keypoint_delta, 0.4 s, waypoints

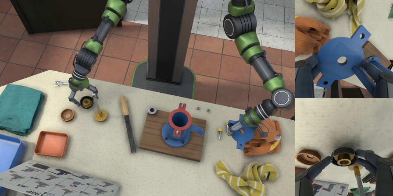R -285 1241 622, 16 92 -36, 91 0 41, 57, tips 0 -37 141, 12 37 143, -12 37 141. L 388 1116 424, -19 98 -9, -92 -20 -32, 66, tips 0 43 143, 12 -41 145, -12 -38 145. Camera 1277, 1 89 46, 100 -1 0

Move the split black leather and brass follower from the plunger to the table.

R501519500511500506484501495t500506499i500496499m500493499 L500498500514503505487497496t500471494i500521498m500515499
